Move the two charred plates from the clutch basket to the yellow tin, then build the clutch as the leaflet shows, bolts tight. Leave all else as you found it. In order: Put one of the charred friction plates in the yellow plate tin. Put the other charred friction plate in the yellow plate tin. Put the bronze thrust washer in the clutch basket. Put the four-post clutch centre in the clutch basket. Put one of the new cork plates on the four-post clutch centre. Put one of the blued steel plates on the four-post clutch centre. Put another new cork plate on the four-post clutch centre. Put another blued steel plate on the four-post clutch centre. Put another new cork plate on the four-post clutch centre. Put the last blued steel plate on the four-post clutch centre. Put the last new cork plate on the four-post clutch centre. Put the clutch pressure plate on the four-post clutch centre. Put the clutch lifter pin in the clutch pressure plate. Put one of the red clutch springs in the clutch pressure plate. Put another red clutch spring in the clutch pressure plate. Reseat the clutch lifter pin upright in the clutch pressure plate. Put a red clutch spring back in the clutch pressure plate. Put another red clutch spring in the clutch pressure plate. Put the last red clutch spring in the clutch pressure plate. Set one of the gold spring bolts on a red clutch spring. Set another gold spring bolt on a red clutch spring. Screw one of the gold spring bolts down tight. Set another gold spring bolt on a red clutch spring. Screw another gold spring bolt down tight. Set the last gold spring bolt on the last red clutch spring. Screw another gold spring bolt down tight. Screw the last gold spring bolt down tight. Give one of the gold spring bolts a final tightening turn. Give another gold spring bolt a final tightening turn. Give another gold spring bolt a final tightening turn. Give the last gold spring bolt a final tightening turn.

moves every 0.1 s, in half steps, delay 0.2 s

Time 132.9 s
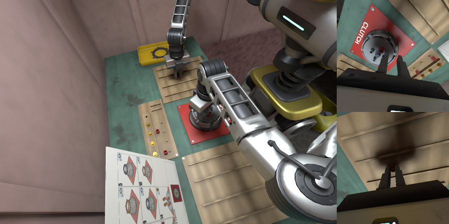C557 R498645398500600500596500527013e520560460 L519627325500600502429501429024e544568256

R532466430492500498500 L477504485498462499500e501494496
R539464418492500498500 L478504483498462499500
R541462412490500497500e463486448 L480504484500464500500
R542464410490500497500 L480504484500464500500
R542466410490500497500 L478504483500464500500
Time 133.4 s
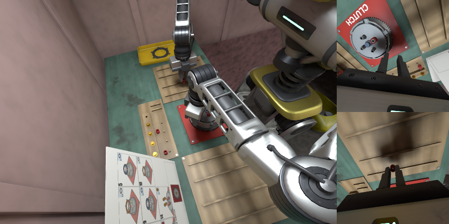C557 R508634376502600492596500527013e512557450 L512628320500600501461501408024e545568256

R542468410488500497500 L478506483500464500500
R542468410488500497500 L480506484500462500500
R542470410490500497500e470488421 L480506484500462500500
R540472416490500497500 L480506484500464500500
R532480428492500498500 L480506484500464500500
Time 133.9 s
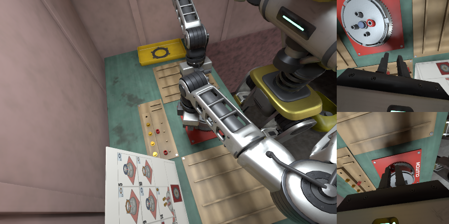C557 R520626352504599484596500527013e503555431 L506630316500600501496501400024e546569255

R525492447494500498500 L480506484500464500500
R514506471 L478506483500464500500
R505516491 L477506485500462500500
R500514500498498499500 L479506486500462500500
L479508486500464500500
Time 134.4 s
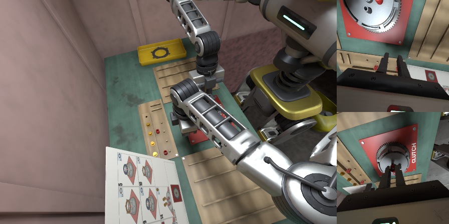C557 R524626342505598480596500527013e500556420 L501631312500600501527501404024e546570255

R499500502500500500500 L478508483500464500500
L478508483500464500500
L480508484498464499500
L480508484498462499500
L480508484500462500500
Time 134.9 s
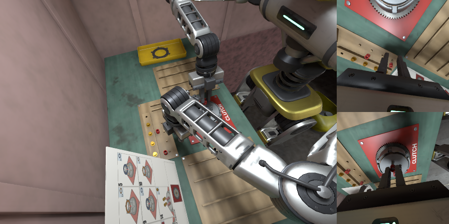C557 R524626342505598480596500527013e500557421 L495633307500600501559500419024e546572256

L480508484500464500500
L480508484500464500500
L477508485500464500500
L477510485500464500500
L480510484499462502500
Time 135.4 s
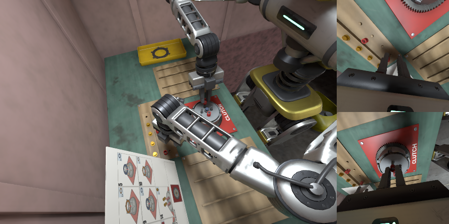C557 R524626342505598480596500527013e500557421 L490636303500600501583500444024e545573257

L480510482499462502500
L480510484500464500500
L481512486500468500500
L484512489500474500500
L490514493500484500500
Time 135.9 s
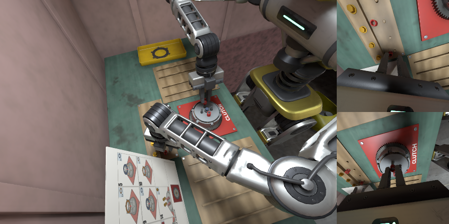C557 R524626342505598480596500527013e500557421 L484639299500600501597500476024e544575259

L495514496500492500500
L499510498
hold
hold
hold
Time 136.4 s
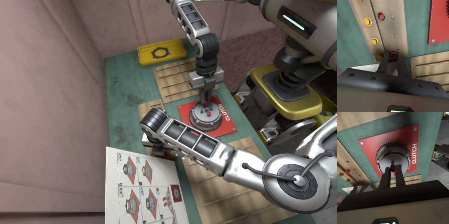C557 R524626342505598480596500527013e500557421 L482641298500600501599500484024e544576260

hold
R500504500
R500506500
R500506500
R500506500
R501506498
R501504496
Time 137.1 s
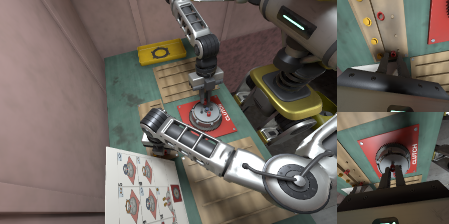C557 R524627342505598480596500527013e500557420 L483641298500600501599500484024e544576260

R501504496506500502500
R501504498510500503500
R501502498508500502500
hold
hold
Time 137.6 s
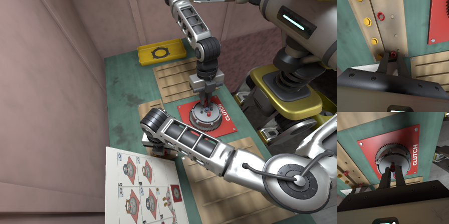C557 R524629342504599484596500527013e499557416 L483641297500600501599500484024e544576260

R501506498512500503500 L501512498
R501512498525500507500 L503524497
R501514498523500506500 L503522497
R500512500513500504510 L501514498
R500508500504500501507
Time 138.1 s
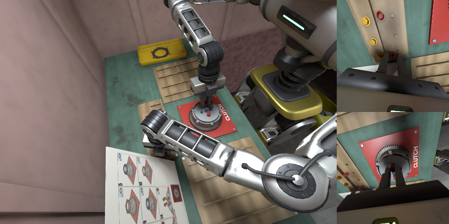C557 R524630341501600496596500527013e499556407 L483645297500600501599500484024e544578260

R500502500 L500504500498500499484
R500496500500500500500
R498492501 L500500500
R493486504500498500500
R480480511500492500500 L500496500
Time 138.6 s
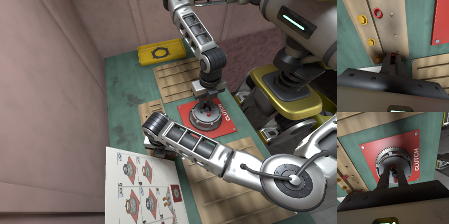C557 R524631341500600500596500527020e499556406 L483646297500600500599500484014e544578261

R456482525500482500503 L500480500
R434490536500474500500 L502462501
R421498536500468500500 L521450498501506502500
R419504529500466500500 L546448492499516502500
R424508518500464500500e504500524 L571450491499526504500
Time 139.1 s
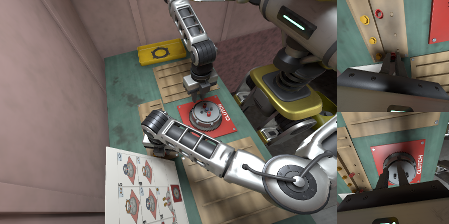C557 R511627348500600500589500545023e500554417 L485639297499600500598501482014e545575257

R428510507500464500500e500500506 L589458494499532504500e551474437
R431512493500464500500 L593466501496536505500
R438514485500464500500 L589472510496538505500
R443516474500464500500 L580478518496538505500
R449516461499464502500 L574482527495538503500
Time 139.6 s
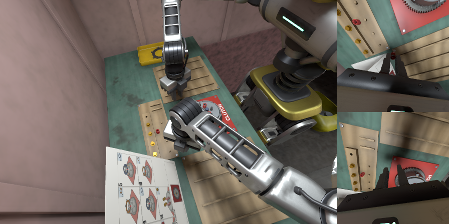C557 R493630350501600500572500569023e500555418 L505628296494600499590505457014e558569243

R452518449499464502500 L567484535495538503500
R454520440499464502500 L558486545495536505500
R462522427500464500500 L551488554495536505500
R466524420500464500500 L543488564493538504500
R475522425499470502500 L536490572493538504500
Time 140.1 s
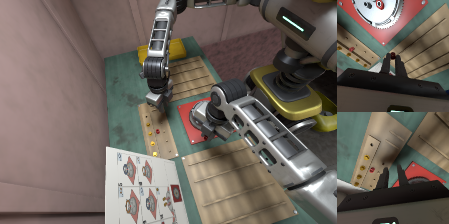C557 R479635337500600500545500589023e499561400 L523624305488599497569506428014e558568242

R482520437499478502500 L529494581493536504500e436492559
R490518460498486501500 L521498589493536504500e431496576
R497518482 L514500593493534504500e433502585
L507508581495528503500e449506579
R500504500 L501512563497520503500
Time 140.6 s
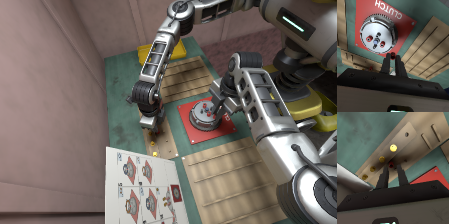C557 R474640321500600500525500597023e503567384 L531622327482598495540502408014e541567260

L501518534499512502500
L501522511
L499514502500500500500
hold
R500500500
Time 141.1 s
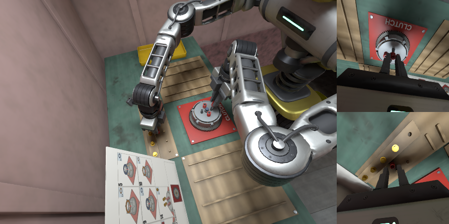C557 R474641321500600500525500597023e503568384 L532626338480598495527500404014e537570269

hold
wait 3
L499504498
L497506497
L497506497
L498506499
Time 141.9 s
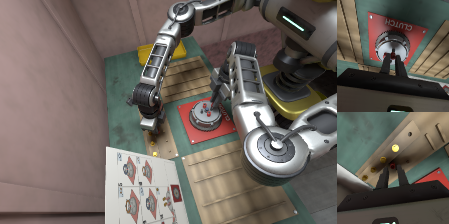C557 R474641321500600500525500597023e503568384 L531627338480598494528500404014e537570269

L498506499
L498504499
L496504499502500494500
L496504499503500490500
hold
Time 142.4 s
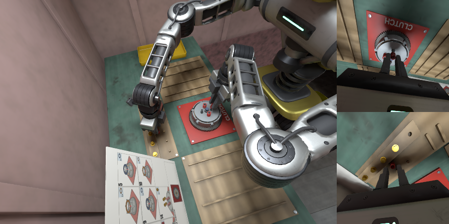C557 R474641321500600500525500597023e503568384 L531628338481598495527500404014e537571268

hold
L498500499500500500500
hold
hold
L498506499503500488500
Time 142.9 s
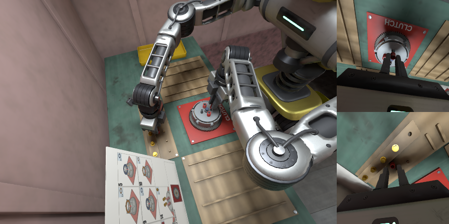C557 R474641321500600500525500597023e503568384 L531628338486599496527500404014e538571268

L498514499506500477500
L498516499506500479500
L500512500503500488510
L500506500502500494507
hold
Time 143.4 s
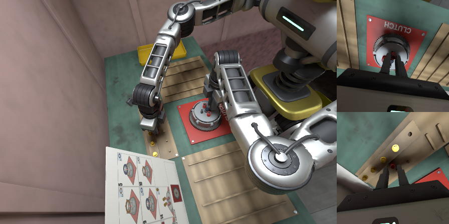C557 R474641321500600500525500597023e503568384 L530631337498600500528500404016e539574266

L500498500
L501494498
L500488492500504500500
L501482482500510500500
L499484465500522500500
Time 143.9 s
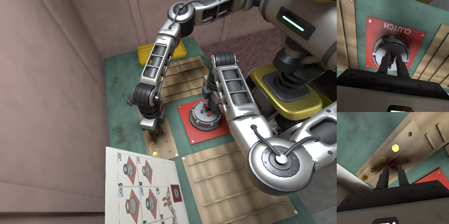C557 R474641321500600500525500597023e503568384 L530630337500600500527500404021e539573265

L498488448500532500500
L499494437500536500500
L499496435500536500500
L499500435500538500500
L499502435500538500500
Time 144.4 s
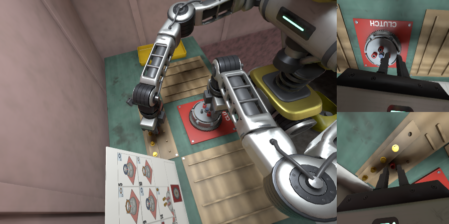C557 R474641321500600500525500597023e503568384 L530627325500600500502500400021e547569253

L499502435500538500500
L499502435500538500500
L499504435500538500500e551486460
L499506435500538500500e549484466
L497504435499538502500
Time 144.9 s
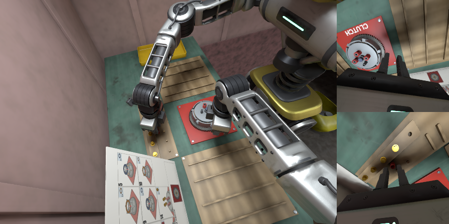C557 R474641321500600500525500597023e503568384 L530628307500600501467501406021e561566240

L499504435498538501500
L500506440498536499500
L498506448500532500500
L498504462500522500500
L500502477500512500500
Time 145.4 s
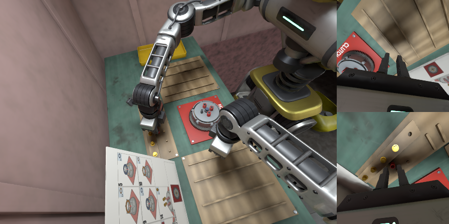C557 R474641321500600500525500597023e503568384 L530629290500600500437500422021e574564232

L501500490500506500500
hold
hold
hold
R498512499
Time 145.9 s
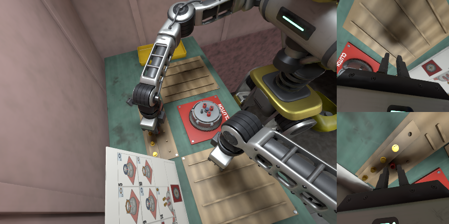C557 R474641321500600500525500597023e503568384 L530629285500600500430500428021e577564231

R498522499
R500522500
R500514500
R500508500
hold
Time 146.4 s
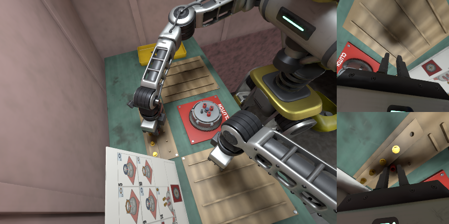C557 R474646321500600500525500597023e504570383 L530629285500600500430500428021e577564231

hold
R500500500500500500484
hold
hold
hold
hold
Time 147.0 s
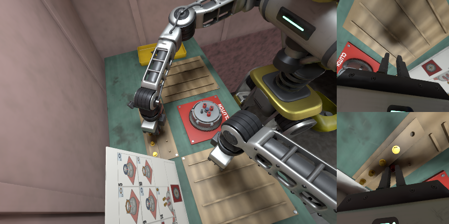C557 R474646321500600500525500597014e504570383 L530629285500600500430500428021e577564231

hold
R500496500
R500482500
R499466502
R506456510501496498500
R517452521503492497500 L498500501
R534452541502486494500 L486502504
R554456559503478490500 L473504509
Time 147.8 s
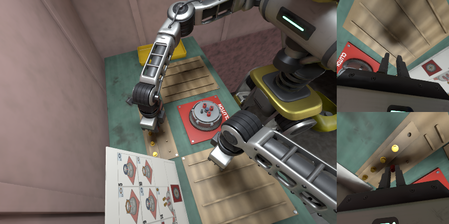C557 R475638322500600500523500597014e502565387 L530629285500600500430500428021e577564231

R570460563501472488500 L452506518
R583466554502470486500 L428508526
R593472538502468486500e497478547 L415510530
R599476523502468486500e499482525 L408512533
R603480504500470485500e500494500 L406512532
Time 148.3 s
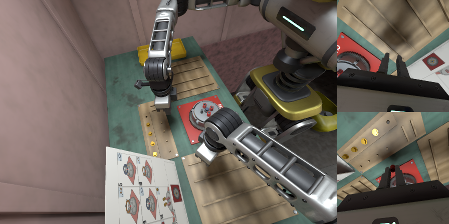C557 R492627336509600502500498600014e499557405 L517631290500600500430500428021e563566238

R598486490500472485500e500502484 L406512532
R581494483499478489500e501504473 L405512534
R559502483498484491500e501508473 L405514534
R532512488e501512482 L406514532
R510520494e500510492 L408514531
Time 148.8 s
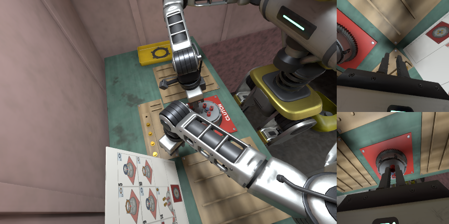C557 R517623335519598506475499597014e499557402 L491635299501600500430501428021e545568256

R502514501500498500500 L422518526
L438516520
R500500500500500500500 L461516512
L482516503
L494512498
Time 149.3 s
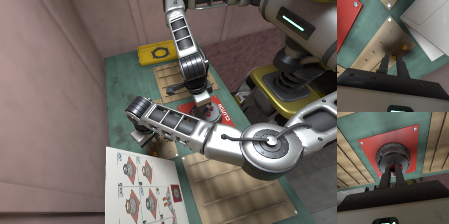C557 R520626335520598506472500596014e499558401 L471639306501600501430501428021e534572276

hold
hold
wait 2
R498502499
R498506499
R500508500
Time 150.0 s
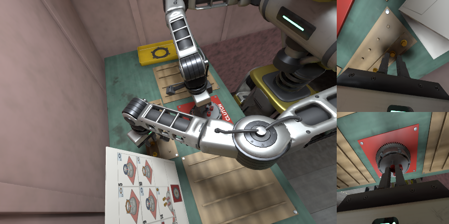C557 R520626335520598506473500596014e499558401 L469641306500600500430500428021e534572277

R502506501
R504504501
R504504501
R504504501498500506500
R502504501497500510500
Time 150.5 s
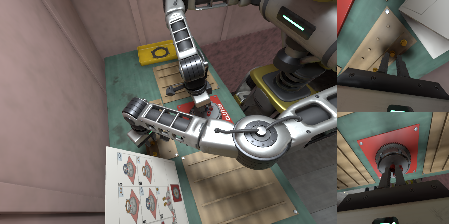C557 R520628335520598506473500596014e499559401 L469641306500600500430500428021e534572277

R502502501
R502502501499500502500
hold
hold
hold
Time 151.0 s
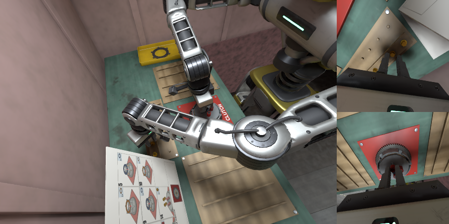C557 R520629335515599504473500596014e499558401 L469641306500600500430500428021e534572277

hold
L501510502500504500500
R500500500499500502500 L501518502500508500500
R500506500497500512500 L499518502
R500512500494500523500 L498512499
R500514500494500521500 L500508500
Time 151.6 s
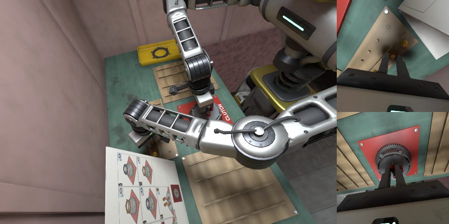C557 R520630335509600503473500596014e499558401 L469644307500600500428500431021e534574277

R500512500496500513500
hold
R500502500
hold
R500500500498500499510 L500500500500500500479
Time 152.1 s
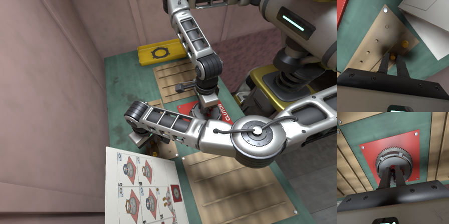C557 R521631335500600500473500596014e499557401 L470645307500600500428500431021e534574278

R500500500500500500507
R500500500500500500500
hold
R500498500
R500496500
R495490505 L500488500
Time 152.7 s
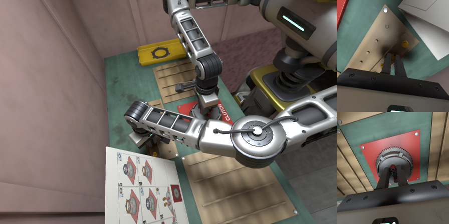C557 R520631335500600500473500596021e499557401 L470645307500600500428500431011e534574278

R486480515 L500470500
R469478531 L504452499
R444484553 L513440497
R423496562 L535438495
R409504558 L568444496
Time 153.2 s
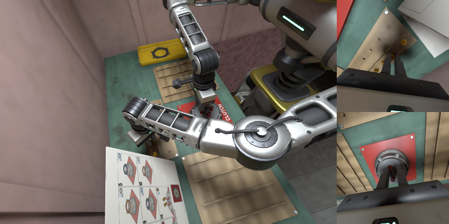C557 R515628340500600500472500596021e499554410 L470637307500600500428500431011e535569274

R401512541 L592454498
R395518521 L603466504
R395522496 L604476514
R401524468 L605482527
R410526444 L601486540e516488480
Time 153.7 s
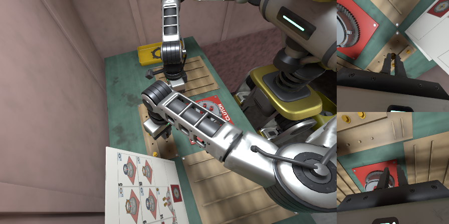C557 R486631350501600500473500596021e500557418 L494624307499600500428499431011e544564255

R419526426 L596490551
R435526422 L589494562
R450524426 L582498571
R467522441 L569502571
R482520466 L552506560
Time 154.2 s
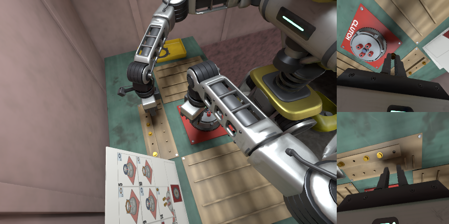C557 R467637335501600500473500596021e501566393 L517621320499600500428500431011e545562254

R494516484 L532512542
R500508494499502502500 L515518521
L505518505
R501500498
hold
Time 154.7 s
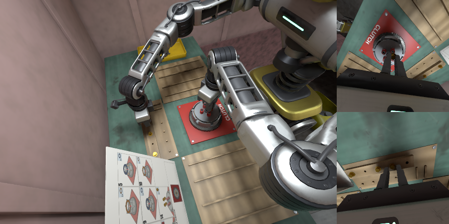C557 R464641328500600500473500596021e503569386 L527624331500600500428500431011e541565260

hold
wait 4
L498504499
L498508501
L499508502
L500508500
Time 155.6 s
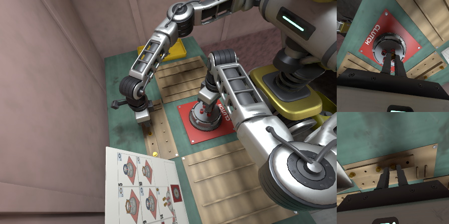C557 R464641328500600500473500596021e503569386 L527625331500600500428500431011e541566260

L500508500
L500508500
L500506500
L500504500
hold
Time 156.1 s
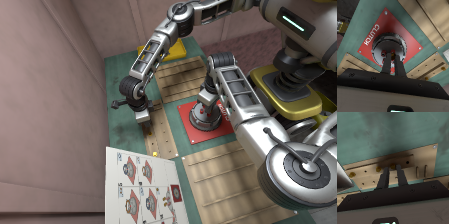C557 R464641328500600500473500596021e503569386 L527627331500600500428500431011e541567261

hold
hold
L500506500500516500500
L500510500500536500500
L500508500500562500500
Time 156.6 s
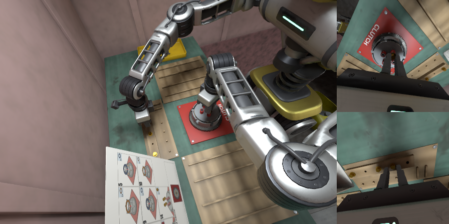C557 R464641328500600500473500596021e503569386 L527628331500600500425500434011e541567261

L500504500500586500500
L500504500500598500500
L501504498500600500500
L501504498500600500500e497482503
L498504499500598500500
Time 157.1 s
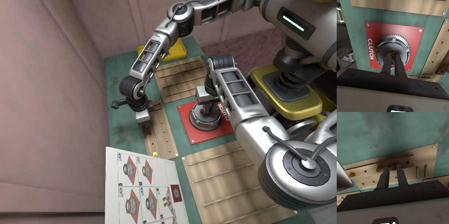C557 R464641328500600500473500596021e503569386 L527629332500600501401500515011e541565261

L498504499500600500500
L498504499500600500500
L498504499499600502500
L498504499499600502500
L498504499500600500500
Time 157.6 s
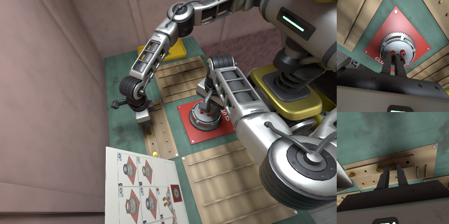C557 R464641328500600500473500596021e503569386 L527629331500600500445500583011e540562261

L498504499500600500500
L498504499500600500500
L498504499500600500500
L498504501500600500500
L498504501500600500500e497488503
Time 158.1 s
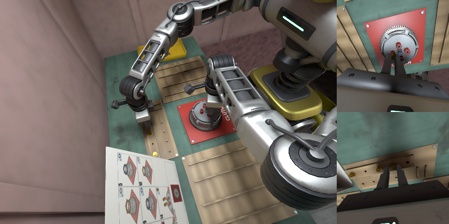C557 R464641328500600500473500596021e503569386 L527629331500600500534500594011e540560261

L498504501502600501500
L498504501502592501500
L498504501500558500500
L498504501500522500500
hold
